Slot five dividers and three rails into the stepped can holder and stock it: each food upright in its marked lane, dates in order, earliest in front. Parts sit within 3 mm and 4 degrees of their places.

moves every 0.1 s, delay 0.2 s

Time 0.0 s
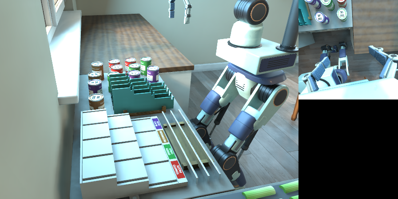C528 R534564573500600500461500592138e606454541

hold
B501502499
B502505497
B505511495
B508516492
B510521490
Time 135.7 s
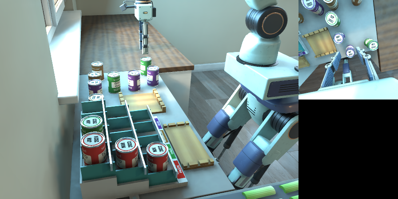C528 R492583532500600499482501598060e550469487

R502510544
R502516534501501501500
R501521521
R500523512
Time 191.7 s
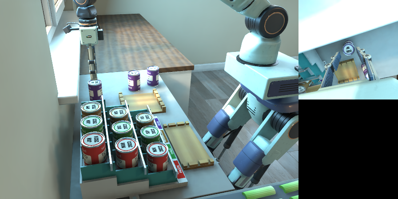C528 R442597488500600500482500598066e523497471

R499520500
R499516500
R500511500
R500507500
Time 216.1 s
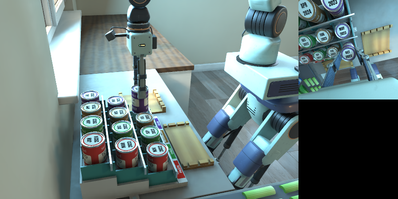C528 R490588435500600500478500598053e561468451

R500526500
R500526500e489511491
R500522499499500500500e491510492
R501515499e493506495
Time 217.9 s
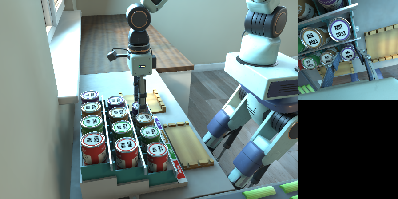C528 R490604435500600499478501598060e554474447

R501473499
R501461497
R503451491
R505446484
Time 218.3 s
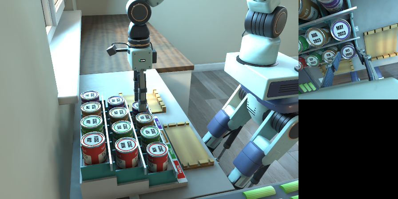C528 R490595435499600499478501598060e560469450

R508448475
R509454469501500499500
R510462465
R510472466
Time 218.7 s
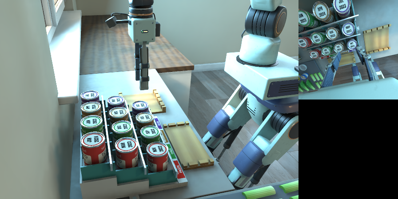C528 R492575428499600499478501598060e568465453

R509481469
R508489474501500500500
R506502482
R504511487
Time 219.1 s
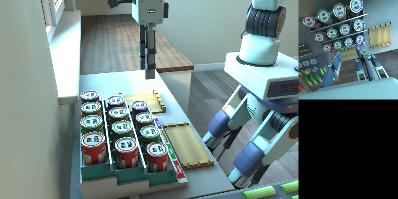C528 R497562414500600500478500598060e572464451

R501513493
R500509497
R500504500499500500500
hold
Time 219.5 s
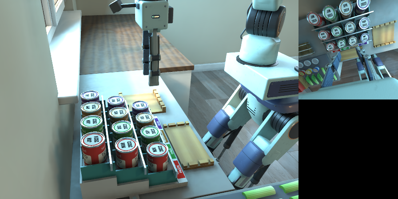C528 R499565408500600501478499598060e571465448

hold
hold
hold
hold
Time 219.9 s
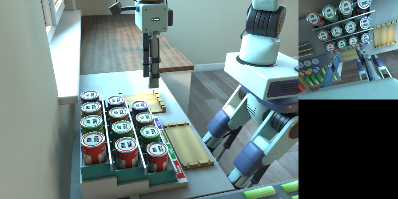C528 R499566408500600500478500598060e571465448

hold
hold
hold
hold
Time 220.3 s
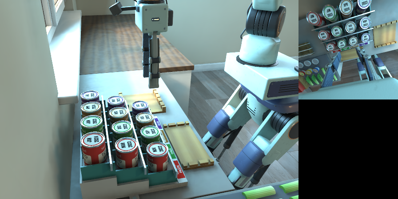C528 R499566408500600500478500598060e571465448

hold
hold
hold
hold
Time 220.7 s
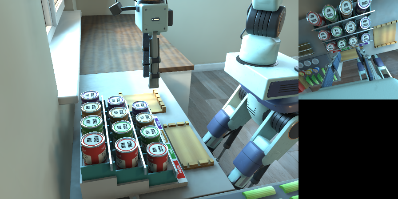C528 R499566408500600500478500598060e571465448

done
